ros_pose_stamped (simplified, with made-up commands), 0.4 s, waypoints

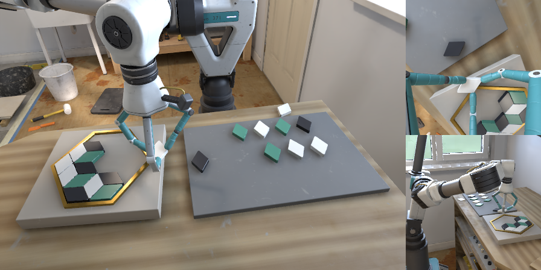R 555 -174 34, 0 1 -100, 54 -84 -1, 36, tips 0 -23 165, 22 12 166, -22 12 166. Base. Camera 994 -83 458, -77 1 -63, 5 100 -5
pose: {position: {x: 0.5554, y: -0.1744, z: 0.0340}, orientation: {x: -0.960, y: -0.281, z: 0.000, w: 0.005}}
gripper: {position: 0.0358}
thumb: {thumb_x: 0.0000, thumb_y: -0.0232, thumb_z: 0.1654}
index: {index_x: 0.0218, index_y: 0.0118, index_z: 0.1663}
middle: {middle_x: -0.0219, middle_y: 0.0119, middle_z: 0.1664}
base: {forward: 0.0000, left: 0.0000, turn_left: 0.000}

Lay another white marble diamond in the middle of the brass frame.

pose: {position: {x: 0.5585, y: -0.2749, z: 0.0388}, orientation: {x: -0.963, y: -0.268, z: 0.002, w: 0.000}}
gripper: {position: 0.0208}
thumb: {thumb_x: 0.0000, thumb_y: -0.0192, thumb_z: 0.1636}
index: {index_x: 0.0148, index_y: 0.0082, index_z: 0.1633}
middle: {middle_x: -0.0148, middle_y: 0.0083, middle_z: 0.1633}
base: {forward: -0.0001, left: -0.0001, turn_left: 0.000}
